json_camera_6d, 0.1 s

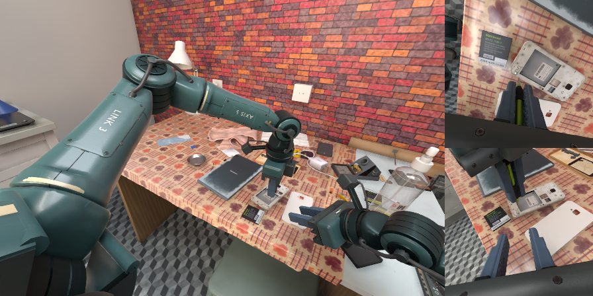R 195 167 462, -42 15 89, 85 -27 45, 30. L 147 125 540, 1 86 51, 49 -45 74, 11. Base. Head 35 30. Camera 455, 0 -86 -51
{"right": {"position": [0.195, 0.167, 0.462], "rotation": [-0.305, -0.952, 0.012, 0.853, -0.268, 0.449], "gripper": 0.030}, "left": {"position": [0.147, 0.125, 0.540], "rotation": [-0.871, -0.243, 0.427, 0.491, -0.453, 0.744], "gripper": 0.011}, "base": [0.000, 0.000, 0.000], "head": [0.611, 0.532]}

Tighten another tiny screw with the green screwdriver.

{"right": {"position": [0.195, 0.167, 0.462], "rotation": [-0.305, -0.952, 0.012, 0.853, -0.268, 0.449], "gripper": 0.030}, "left": {"position": [0.145, 0.129, 0.540], "rotation": [-0.986, -0.075, 0.146, 0.164, -0.503, 0.849], "gripper": 0.000}, "base": [0.000, 0.000, 0.000], "head": [0.610, 0.532]}
